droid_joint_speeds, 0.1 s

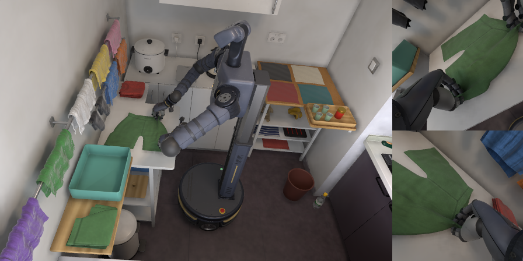R joints 29 38 -71 110 3 -71 74, 446 -117 17, 1 1 -100, 100 2 1, 8, tips 15 35 125, 21 57 126, 4 58 125, -13 51 122, -28 55 109. L joints 65 35 -125 121 5 -78 118, 370 122 16, 1 0 -100, -100 -2 -1, 5, tips 15 -36 125, 21 -55 126, 4 -58 125, -12 -52 122, -28 -54 110. Torso joints 849. Base. Camera 255 1236 1370, -4 -69 -73, -99 -5 9

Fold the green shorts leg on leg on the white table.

[0.00, 0.00, 0.00, 0.00, 0.00, 0.00, 0.00, 1.00, 0.002, 0.013, 0.000, 0.000, -0.017, 0.000, 0.000, -0.015, 0.000, 0.000, 0.000, 0.000, 0.000, -0.016, 0.000, 0.00, 0.00, 0.00, 0.00, 0.00, 0.00, 0.00, 1.00, 0.000, -0.022, 0.001, 0.001, 0.032, -0.008, 0.000, 0.021, 0.003, 0.000, 0.010, 0.001, 0.000, 0.000, 0.000, 0.000, 0.000, 0.000, 0.00]
